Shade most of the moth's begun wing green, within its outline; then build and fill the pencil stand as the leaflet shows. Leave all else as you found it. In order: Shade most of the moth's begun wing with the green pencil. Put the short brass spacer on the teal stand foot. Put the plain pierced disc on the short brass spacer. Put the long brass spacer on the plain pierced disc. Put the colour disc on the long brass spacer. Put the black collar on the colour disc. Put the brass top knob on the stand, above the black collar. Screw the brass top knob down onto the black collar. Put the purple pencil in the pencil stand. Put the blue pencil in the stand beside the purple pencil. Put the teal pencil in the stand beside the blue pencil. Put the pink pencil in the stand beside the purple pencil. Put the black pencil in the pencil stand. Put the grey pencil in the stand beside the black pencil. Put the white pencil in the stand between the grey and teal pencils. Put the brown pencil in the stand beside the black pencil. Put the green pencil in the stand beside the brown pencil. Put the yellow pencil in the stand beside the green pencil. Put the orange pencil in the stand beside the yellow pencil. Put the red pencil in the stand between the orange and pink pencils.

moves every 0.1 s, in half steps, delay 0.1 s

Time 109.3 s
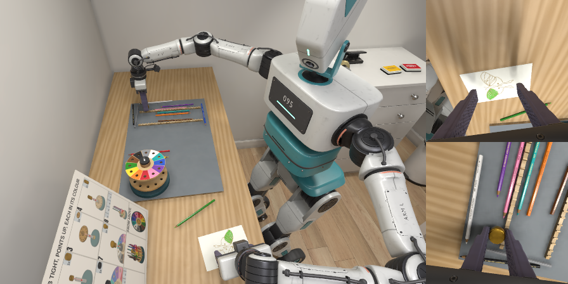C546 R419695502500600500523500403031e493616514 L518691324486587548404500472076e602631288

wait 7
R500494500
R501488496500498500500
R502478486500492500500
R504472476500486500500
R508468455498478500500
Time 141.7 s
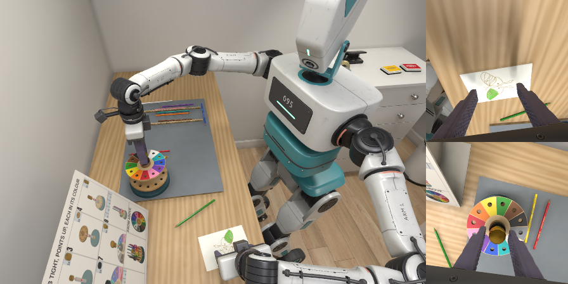C546 R444663392500600500477500597036e488604452 L518691324486587548404500472076e602631288

R500500500500502500490
R500500500500500500490
R500500500500500500490
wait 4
R500500500500544500500
R500500500500590500500
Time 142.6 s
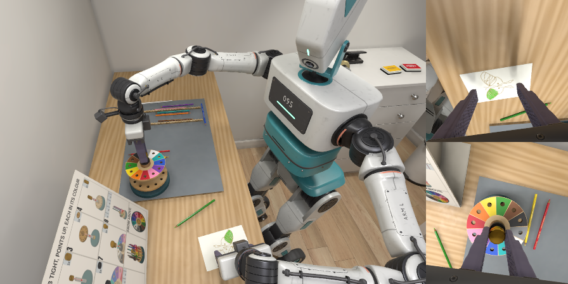C546 R444663392500600500482500598031e488604452 L518691324486587548404500472076e602631288

R500500500500606500500
R500500500500606500500
R500500500498606500500e500492502
R500500500498606500500
R500500500500606502500
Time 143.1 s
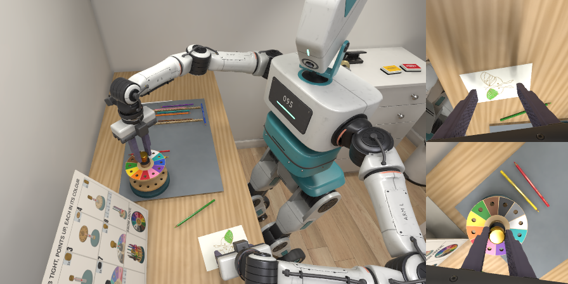C546 R444663392500600500565500576031e489603452 L518691324486587548404500472076e602631288

R500500500500606502500
R500500500498606502500
R500500500498606502500
R500500500500606500500
R502500500500606500500
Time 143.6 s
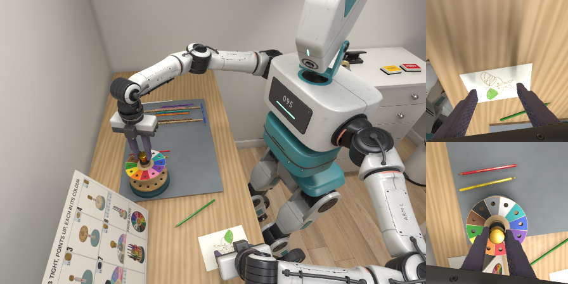C546 R444663392500600500597500476031e489602452 L518691324486587548404500472076e602631288

R502500500500606500500
R502500500500606500500
R502500500500606500500e504488501
R502500500500606500500
R502500500500606500500
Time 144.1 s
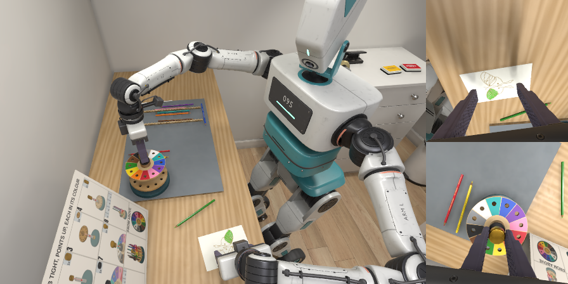C546 R444663392500600500531500405031e489601452 L517691324486587548404500472076e602631288

R502500500500606500500
R502500500498606500500
R502500500498606500500
R502500500498606500500
R502500498498606500500
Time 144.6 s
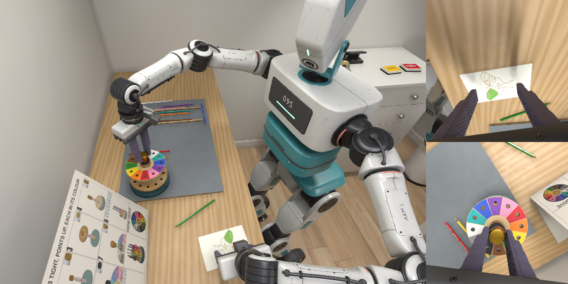C546 R444663392500600500436500423031e490599452 L518691324486587548404500472076e602631288

R502500498498606500500
R502500498498604502500
R502500498500604502500
R500500498500598500500
R500500500500562500500
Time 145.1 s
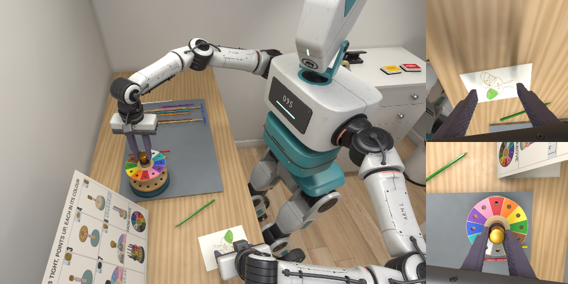C546 R444663392500600500401500511031e490598452 L518691324486587548404500472076e602631288

R500500500500522500500
hold
hold
R500500498500500500513
hold
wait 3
